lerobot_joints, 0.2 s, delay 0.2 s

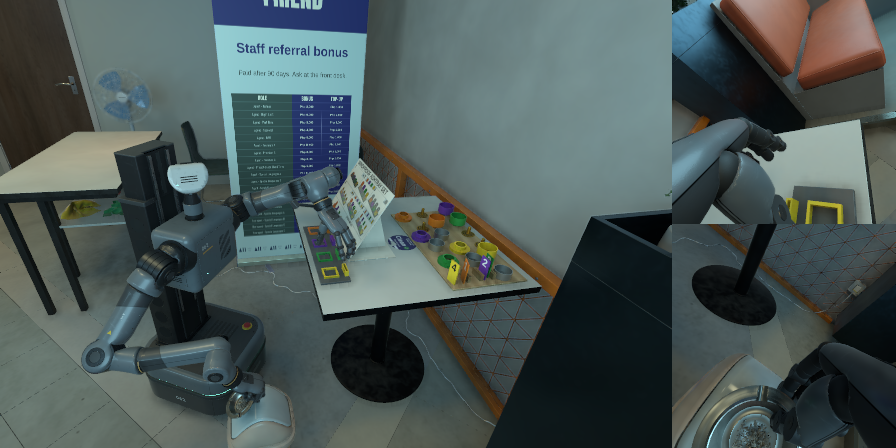R joints -18 48 -3 128 52 -67 -9, 418 -305 424, -10 -3 -99, 83 55 -10, 0, tips 17 39 123, 24 57 123, 6 52 123, -14 43 56. L joints 100 47 -55 75 -96 85 -153, 588 -13 873, 0 0 -100, -91 41 0, 96, tips 17 13 122, 29 -106 123, 6 -107 125, -18 -107 121. Torso joints 259. Base. Camera 851 -926 1484, -24 85 -48, 95 29 5
{"right_j1.pos": -18.0, "right_j2.pos": 48.4, "right_j3.pos": -3.0, "right_j4.pos": 128.3, "right_j5.pos": 52.1, "right_j6.pos": -66.8, "right_j7.pos": -9.2, "right_grip.pos": 0, "right_thumb_x.pos": 16.9, "right_thumb_y.pos": 39.1, "right_thumb_z.pos": 122.5, "right_index_x.pos": 24.4, "right_index_y.pos": 56.7, "right_index_z.pos": 123.3, "right_middle_x.pos": 5.6, "right_middle_y.pos": 51.9, "right_middle_z.pos": 123.3, "right_ring_x.pos": -13.6, "right_ring_y.pos": 43.2, "right_ring_z.pos": 56.0, "left_j1.pos": 100.5, "left_j2.pos": 47.3, "left_j3.pos": -55.4, "left_j4.pos": 75.2, "left_j5.pos": -96.1, "left_j6.pos": 84.6, "left_j7.pos": -152.8, "left_grip.pos": 100, "left_thumb_x.pos": 16.9, "left_thumb_y.pos": 12.6, "left_thumb_z.pos": 122.0, "left_index_x.pos": 29.1, "left_index_y.pos": -106.0, "left_index_z.pos": 123.5, "left_middle_x.pos": 5.6, "left_middle_y.pos": -106.9, "left_middle_z.pos": 124.6, "left_ring_x.pos": -18.0, "left_ring_y.pos": -107.0, "left_ring_z.pos": 121.0, "t1.pos": 258.8, "forward.pos": 0.0, "left.pos": 0.0, "turn_left.pos": 0.0}

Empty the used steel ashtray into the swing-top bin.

{"right_j1.pos": -26.2, "right_j2.pos": 43.3, "right_j3.pos": 1.3, "right_j4.pos": 127.6, "right_j5.pos": 58.3, "right_j6.pos": -51.8, "right_j7.pos": -22.5, "right_grip.pos": 0, "right_thumb_x.pos": 17.2, "right_thumb_y.pos": 53.2, "right_thumb_z.pos": 117.3, "right_index_x.pos": 24.4, "right_index_y.pos": 53.5, "right_index_z.pos": 122.2, "right_middle_x.pos": 5.6, "right_middle_y.pos": 41.9, "right_middle_z.pos": 117.9, "right_ring_x.pos": -13.5, "right_ring_y.pos": 43.2, "right_ring_z.pos": 56.0, "left_j1.pos": 100.5, "left_j2.pos": 47.3, "left_j3.pos": -55.4, "left_j4.pos": 75.2, "left_j5.pos": -96.1, "left_j6.pos": 84.6, "left_j7.pos": -152.8, "left_grip.pos": 100, "left_thumb_x.pos": 16.8, "left_thumb_y.pos": 12.6, "left_thumb_z.pos": 122.0, "left_index_x.pos": 29.1, "left_index_y.pos": -106.0, "left_index_z.pos": 123.5, "left_middle_x.pos": 5.6, "left_middle_y.pos": -106.9, "left_middle_z.pos": 124.6, "left_ring_x.pos": -18.0, "left_ring_y.pos": -107.0, "left_ring_z.pos": 121.0, "t1.pos": 258.8, "forward.pos": 0.0, "left.pos": 0.0, "turn_left.pos": 0.0}
